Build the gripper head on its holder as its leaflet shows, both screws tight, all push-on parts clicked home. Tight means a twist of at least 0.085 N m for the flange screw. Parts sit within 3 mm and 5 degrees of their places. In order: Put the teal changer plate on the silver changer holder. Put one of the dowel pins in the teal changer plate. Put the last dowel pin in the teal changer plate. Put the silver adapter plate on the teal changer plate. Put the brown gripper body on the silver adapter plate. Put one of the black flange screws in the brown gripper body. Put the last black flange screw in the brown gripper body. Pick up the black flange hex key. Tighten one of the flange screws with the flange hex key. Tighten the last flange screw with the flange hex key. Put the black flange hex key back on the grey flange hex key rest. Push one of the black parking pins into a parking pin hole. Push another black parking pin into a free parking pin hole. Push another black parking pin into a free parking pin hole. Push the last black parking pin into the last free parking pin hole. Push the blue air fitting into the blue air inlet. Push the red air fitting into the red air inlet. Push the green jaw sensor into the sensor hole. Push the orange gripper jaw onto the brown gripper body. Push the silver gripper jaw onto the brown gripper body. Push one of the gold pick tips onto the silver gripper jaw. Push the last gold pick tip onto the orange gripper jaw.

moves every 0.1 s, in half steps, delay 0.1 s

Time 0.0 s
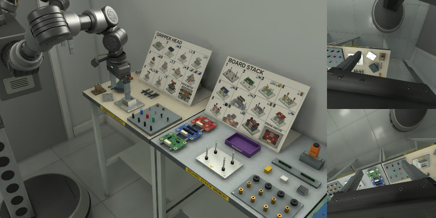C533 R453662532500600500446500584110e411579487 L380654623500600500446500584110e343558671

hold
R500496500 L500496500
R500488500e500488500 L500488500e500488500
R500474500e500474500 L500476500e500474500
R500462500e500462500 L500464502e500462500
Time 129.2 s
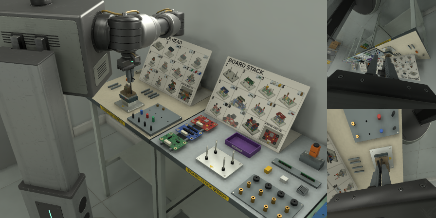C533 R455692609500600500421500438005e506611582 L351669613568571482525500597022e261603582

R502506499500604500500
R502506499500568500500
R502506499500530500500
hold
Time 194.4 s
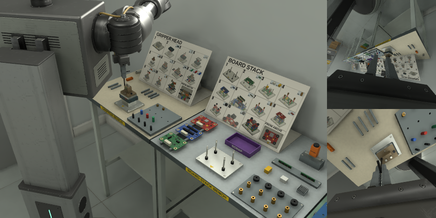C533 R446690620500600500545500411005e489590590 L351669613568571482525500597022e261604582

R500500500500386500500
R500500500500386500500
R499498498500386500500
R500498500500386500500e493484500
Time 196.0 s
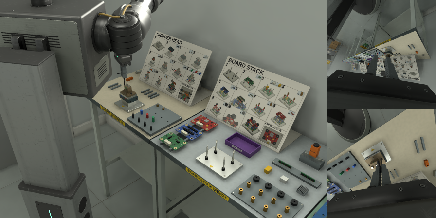C533 R446690620500600500454500589005e485582591 L351669613568571482525500597022e261603582

R500498500500490500500
R500500500500496500500
hold
hold
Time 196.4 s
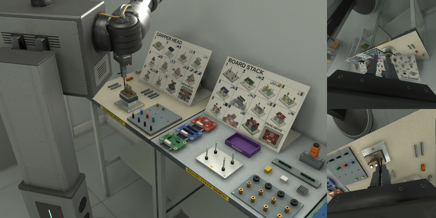C533 R446690620500600500447500585005e485581591 L351669613568571482525500597022e261604582

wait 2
R502504499
R502506499
R502506499
R500506500
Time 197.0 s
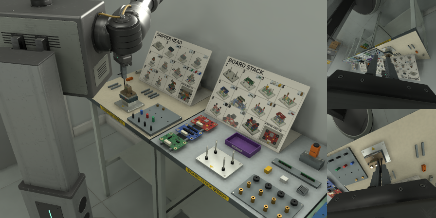C533 R446691619500600500447500585005e485582591 L351669613568571482525500597022e261604582

R500508500
R502508499500506500500
R502506499500514500500
R502508499500538500500
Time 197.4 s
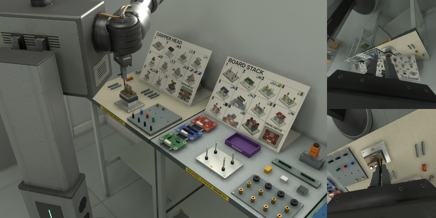C533 R446692620500600501450499586005e484583591 L351669613568571482525500597022e261603582

R502506499498570501500
R500506500498594501500
R500506500498602501500
R500506500500602500500
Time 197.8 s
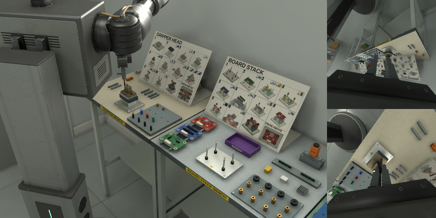C533 R446692620500600500499500600005e487586591 L351669613568571482525500597022e261604582

R500506500500604500500
R500506500500602500500
R500506500500602500500
R500506500500604500500
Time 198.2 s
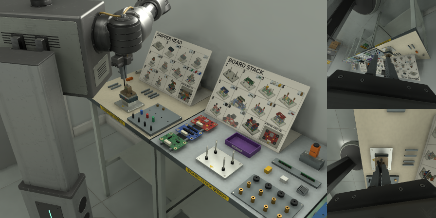C533 R446692620500600500565500576005e489592590 L351669613568571482525500597022e261604582

R502506499501604502500
R502506499501604502500
R500506500500602500500
R500506500500604500500
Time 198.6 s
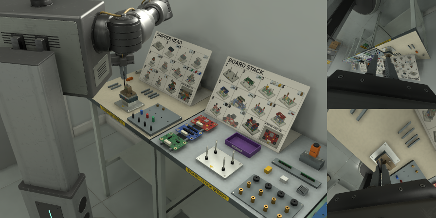C533 R446692619500600500599500512005e492597589 L351669613568571482525500597022e261604582

R500506500500604500500
R500506500500604500500
R501506502498604501500
R501506502498602501500
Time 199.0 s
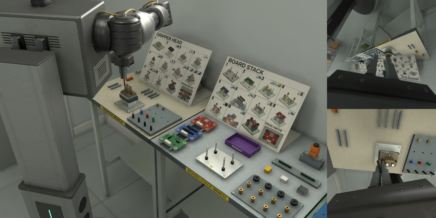C533 R446692620501600500582500443005e492603589 L351669613568571482525500597022e261604582

R500506500500602500500
R502506499500602500500
R502506499501604502500
R502506499500604500500
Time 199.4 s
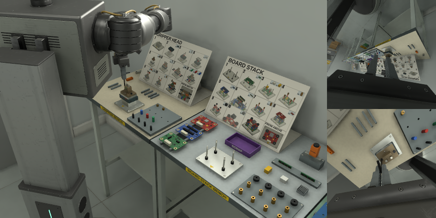C533 R446692620500600500532500405005e493608588 L351669613568571482525500597022e261604582

R502506499500604500500
R502506499500604500500
R503506500498602501500
R503506500498604501500
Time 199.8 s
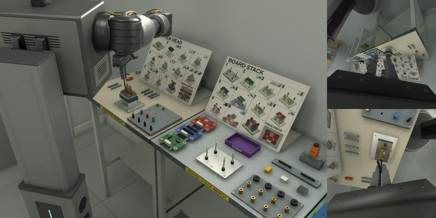C533 R446692620500600500452500412005e493612587 L351669613568571482525500597022e261603582

R502506499500604500500
R502508499500604500500
R502508499500604500500
R502506499500598500500
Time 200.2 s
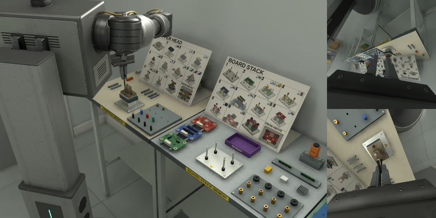C533 R446692620500600500405500468005e494612586 L351669613568571482525500597022e261603582

R502506499500566500500
hold
hold
hold
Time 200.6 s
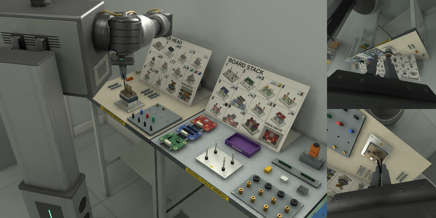C533 R446692620500600500400500505005e494612586 L351669613568571482525500597022e261604582

R500498500500494500500
R503496500498490501500e501484504
R503492500498488501500
R502490499500488500500e497478507
R499492498502478499500e494466509
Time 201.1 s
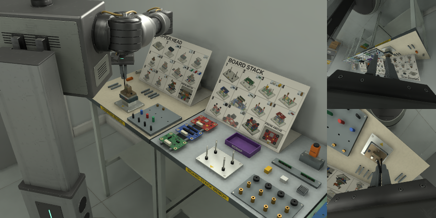C533 R446692620499600499400499499005e494610587 L351669613568571482525501597022e261604582

R497494500500462500500e491452511
R500498500500430500500e493452510
R500498500500404500500
R500500500500390500500
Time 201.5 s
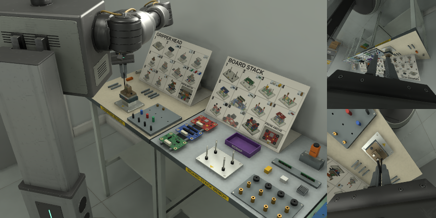C533 R446691620500600500405500470005e493601588 L351669613568571482525500597022e261603582

R500498500500386500500e490472507
R502498499500384500500
R502498499500386500500
R500500500500386500500e486466505
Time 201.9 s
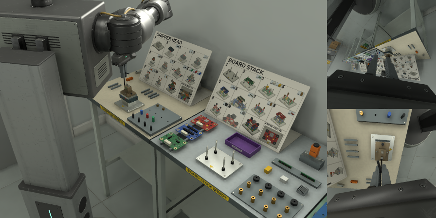C533 R446690620500600500456500410005e492596589 L351669613568571482525501597022e261604582

R498500501500386500500
R500500500500384500500
R500500500500384500500
R502500499501384502500
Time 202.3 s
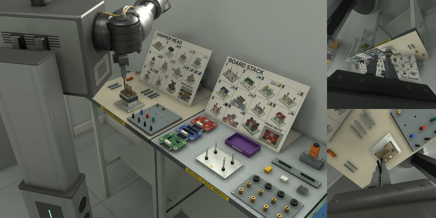C533 R446690620500600499525499403005e489590590 L351669613568571482525500597022e261603582

R502498499501384502500e484470502
R500500497500386500500
R500498500500386500500
R498498501500386500500e491488501
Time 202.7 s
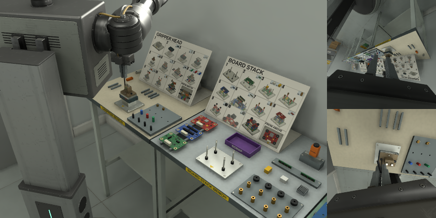C533 R446691619500600500593500463005e486584591 L351669613568571482525500597022e261604582

R500500500500384500500e500498500
R502500499500386500500e500498500
R502500499500386500500e500500500
R500498500500386500500e504502499
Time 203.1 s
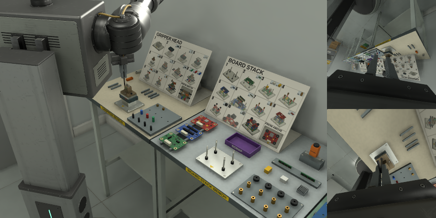C533 R446691620500600500590500543005e485582591 L351669613568571482525501597022e261604582

R499500498500384500500e504504499
R500500497500384500500
R502500499500384500500e504500499
R500500500500386500500
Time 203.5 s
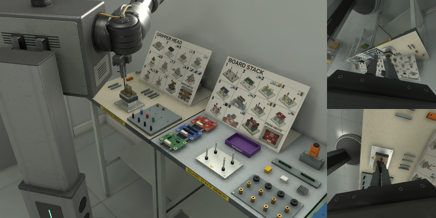C533 R446691619500600500530500595005e485582591 L351669613568571482525500597022e261604582

R502500499500390500500e504504499
R503500500500416500500
R500500500500448500500
R500498500500474500500
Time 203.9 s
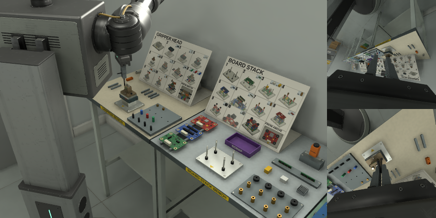C533 R446691619500600500458500591005e485582591 L351669613568571482525501597022e261604582

hold
R500500500500496500500
hold
hold
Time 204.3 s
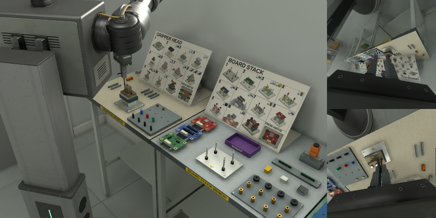C533 R446690619500600500447500585005e485581591 L351669613568571482525500597022e261604582

hold
hold
R500504500
R502506499
R502508499
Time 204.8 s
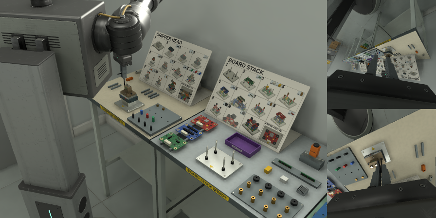C533 R446691619500600500447500585005e484581591 L351669613568571482525500597022e261604582

R500506500
R500506500
R502506499500506500500
R502506499500516500500
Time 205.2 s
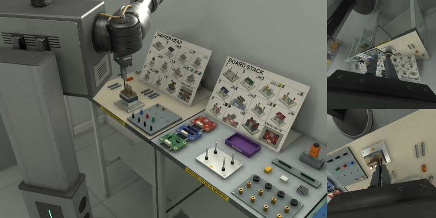C533 R446692620500600500447500585005e484582591 L351669613568571482525500597022e261604582

R502508499500538500500
R502508499500572500500
R503506500498596501500
R501506502498604501500
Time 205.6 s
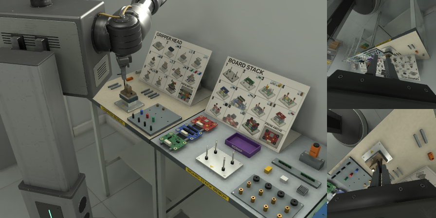C533 R446692619500600501481499598005e486585591 L351669613568571482525500597022e261604582

R500506500500608500500
R502506499500608500500
R500506500500606500500
R500506500500606500500
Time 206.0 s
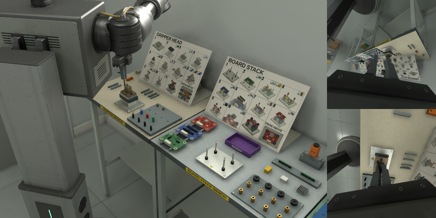C533 R446692620500600500553500585005e489590590 L351669613568571482525500597022e261604582

R500506500500608500500
R502506499501606502500
R502506499501606502500
R500506500500606500500
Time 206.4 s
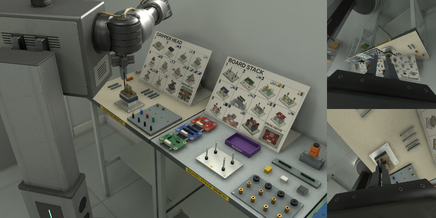C533 R446692619500600500597500525005e491596590 L351669613568571482525500597022e261604582

R500506500500606500500
R500506500500606500500
R501506502498606501500
R501506502498606501500
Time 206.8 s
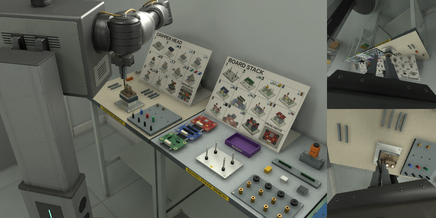C533 R446692619501600500592500460005e492602589 L351669613568571482525500597022e261604582

R500506500500608500500
R503506500500606500500
R500506500500608500500
R500506500500606500500
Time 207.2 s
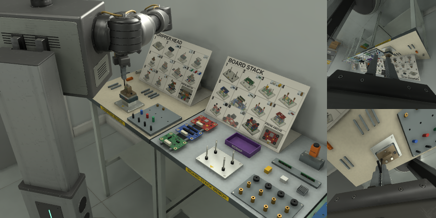C533 R446692620500600500531500405005e493607588 L351669613568571482525500597022e261604582

R502506499500606500500
R502506499501606502500
R500506500500606500500
R503506500498606501500
